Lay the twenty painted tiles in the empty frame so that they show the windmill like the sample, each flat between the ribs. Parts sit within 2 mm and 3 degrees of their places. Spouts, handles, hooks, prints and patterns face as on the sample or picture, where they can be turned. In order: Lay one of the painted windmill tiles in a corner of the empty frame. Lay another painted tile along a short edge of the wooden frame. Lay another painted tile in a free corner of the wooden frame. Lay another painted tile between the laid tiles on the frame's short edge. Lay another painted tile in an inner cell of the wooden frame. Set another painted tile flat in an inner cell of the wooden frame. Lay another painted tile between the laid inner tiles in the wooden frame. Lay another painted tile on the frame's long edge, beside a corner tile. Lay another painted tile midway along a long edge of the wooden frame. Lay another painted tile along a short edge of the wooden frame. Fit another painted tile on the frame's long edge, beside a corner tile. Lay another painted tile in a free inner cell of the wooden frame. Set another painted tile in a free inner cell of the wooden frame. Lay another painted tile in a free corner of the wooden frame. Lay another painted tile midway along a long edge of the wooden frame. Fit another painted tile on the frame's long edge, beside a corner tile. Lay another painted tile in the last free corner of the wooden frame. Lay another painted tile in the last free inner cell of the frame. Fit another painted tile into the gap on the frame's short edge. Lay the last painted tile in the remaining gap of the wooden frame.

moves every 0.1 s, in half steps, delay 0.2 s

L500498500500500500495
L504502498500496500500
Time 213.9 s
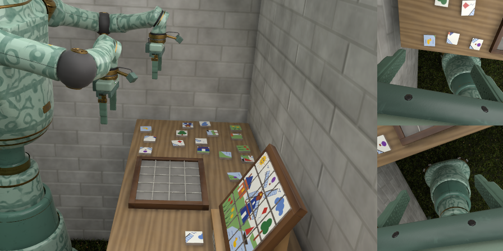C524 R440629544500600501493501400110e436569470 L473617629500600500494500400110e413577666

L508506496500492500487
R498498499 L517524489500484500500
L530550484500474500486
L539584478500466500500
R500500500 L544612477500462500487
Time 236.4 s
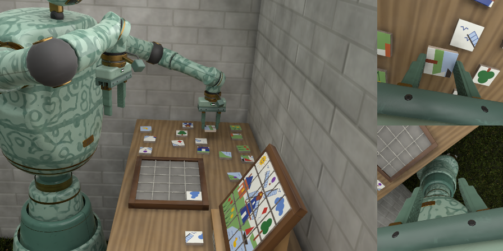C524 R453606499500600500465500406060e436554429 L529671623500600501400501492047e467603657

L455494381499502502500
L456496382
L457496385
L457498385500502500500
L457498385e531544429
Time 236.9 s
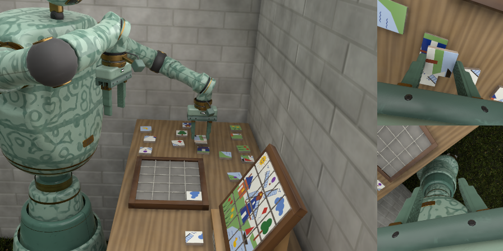C524 R454606499500600500465500406060e436554429 L517670589500600500400500494047e474613645

L455498383
L455500383497502501500
L457500385
L457502385
L455502383500502500500e519524395
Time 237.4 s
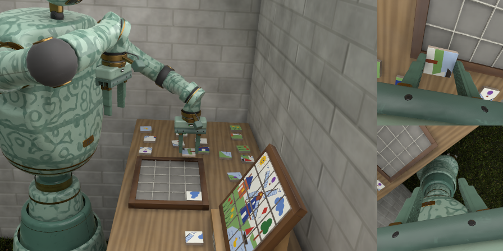C524 R454606499500600500465500406060e436554429 L507670562500600500400500495047e481621629

L455502383e513524391
L455504383e506518391
L458506386e497514392
L459508388498502499500
L462510402
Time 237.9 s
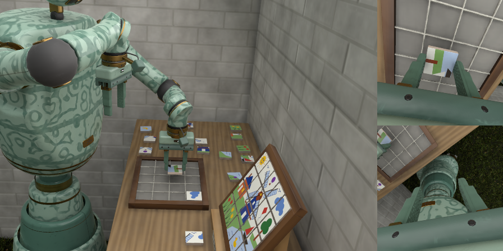C524 R454606499500600500465500406060e436554429 L495671528500600501400500496047e486627596

L468508421
L481506449
L489504473
L495502489
hold
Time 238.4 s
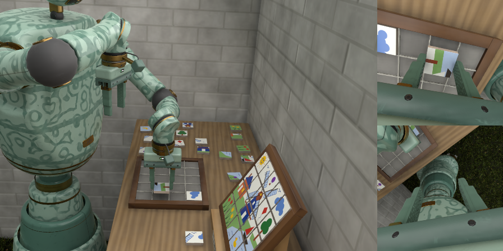C524 R453606499500600500465500406060e436554429 L487674507500600501400500497047e483628578

hold
hold
L500504500
L502510501
L502514501
L500514500
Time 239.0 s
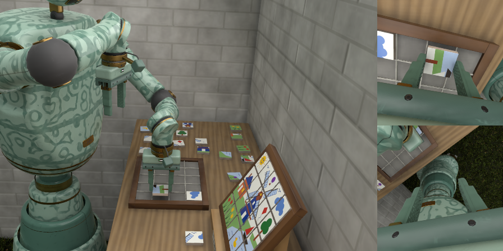C524 R453606499500600500465500406060e436554429 L487674507500600500400500497047e482628578

L499512497
L499510497
L500508500
L499508502
hold
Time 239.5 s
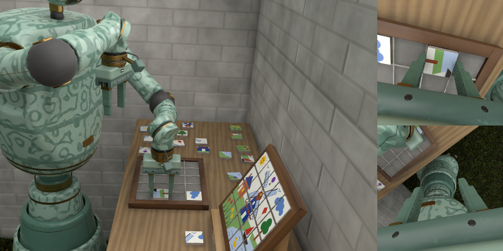C524 R454606499500600500465500406060e436554429 L487678506500600500400500497047e481630578

L500502500500500500513
hold
hold
hold
L497498501
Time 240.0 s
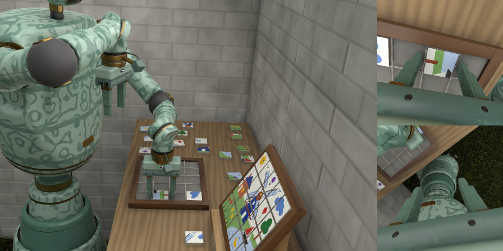C524 R454606499500600500465500406060e436554429 L487679506500600500400500497060e480630578

L497492501
L501486503
L506482506500496500500
L512480515500492500500e507496512
L527480535500484500500
L543482555498474499500
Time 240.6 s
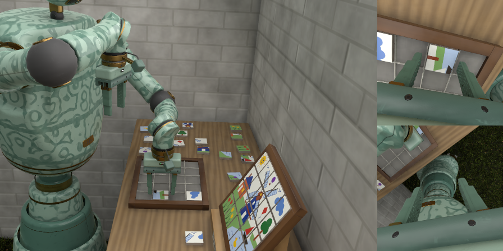C524 R454606499500600500465500406060e436554429 L488676508500600500400500494060e482629579

L559484573498464499500
L569488584497458501500
L573490592497454501500e511490584
L574492595498452499500e503492582
L575494596498452499500
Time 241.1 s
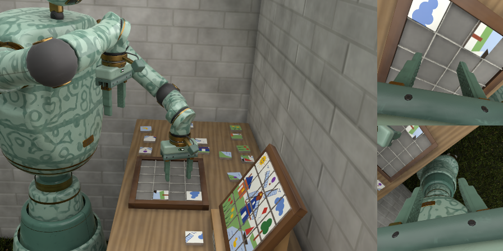C524 R454606499500600500465500406060e436554429 L503672527501600498407500463060e486626598

L576496594497454498500
L576498594497454498500
L576498594499452497500
L576498594499452497500
L576500594499452497500
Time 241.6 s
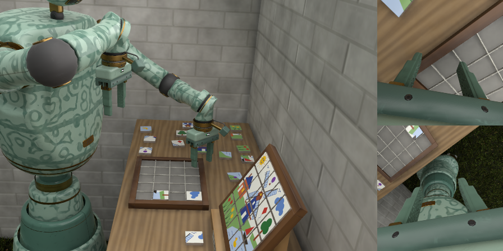C524 R454606499500600500465500406060e436554429 L521671549503600496428500430060e486623614

L575502596499452497500
L575502596498454496500e494488530
L578502595498454496500e496490521
L576504594499454497500
L575506593501454496500
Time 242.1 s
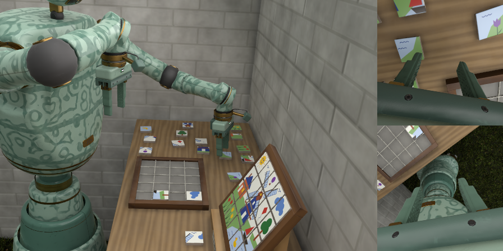C524 R454606499500600500465500406060e436554429 L544672577507600497469500405060e485618626

L573508589501454496500
L563510578501460496500
L552510563501468496500
L537508542502480497500
L521504523501488498500
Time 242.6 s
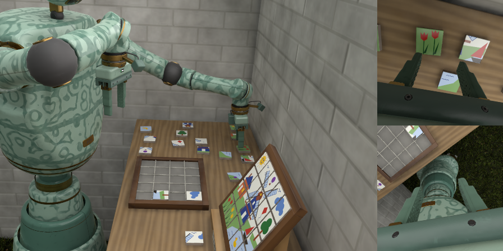C524 R454606499500600500465500406060e436554429 L561674599510599500506500400060e488614625

L507502507
hold
hold
hold
hold
